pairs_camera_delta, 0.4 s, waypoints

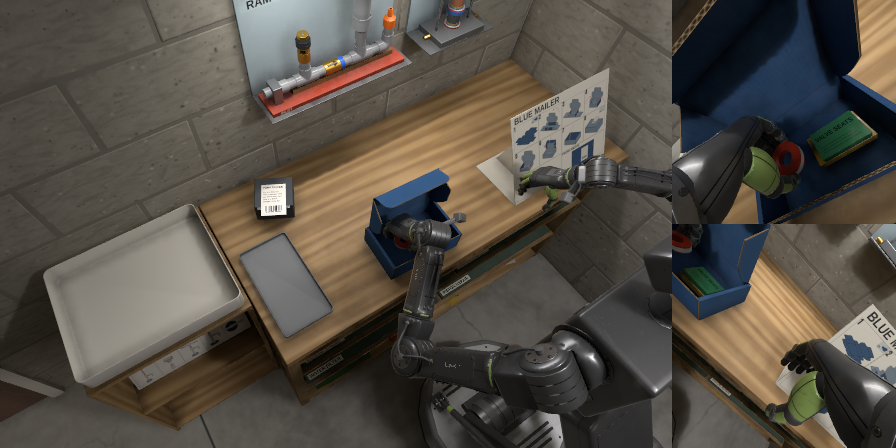R 577 -74 1294, 3 55 84, -66 -61 43, 62, tips 15 8 124, 21 85 125, 4 85 125, -13 86 122, -27 88 109. L 199 44 1289, 0 52 85, 49 74 -46, 46, tips 16 -17 124, 21 -77 125, 4 -78 125, -12 -72 122, -27 -74 109. Base. Camera 1990, 0 -51 -86

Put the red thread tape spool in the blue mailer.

R: position x=+0 y=+0 z=+0 thumb thumb_x=+0 thumb_y=+0 thumb_z=+0 index index_x=+0 index_y=+0 index_z=+0 middle middle_x=+0 middle_y=+0 middle_z=+0 ring ring_x=+0 ring_y=+0 ring_z=+0 little little_x=+0 little_y=+0 little_z=+0 | L: position x=-4 y=+24 z=+50 rotation rx=+0.3 ry=+0.0 rz=+0.1 grip=-15 thumb thumb_x=+0 thumb_y=-7 thumb_z=-1 index index_x=+0 index_y=+5 index_z=-1 middle middle_x=+0 middle_y=+3 middle_z=+0 ring ring_x=+0 ring_y=+0 ring_z=+0 little little_x=+0 little_y=+0 little_z=+0 | base forward=+0 left=+0 turn_left=+0.0
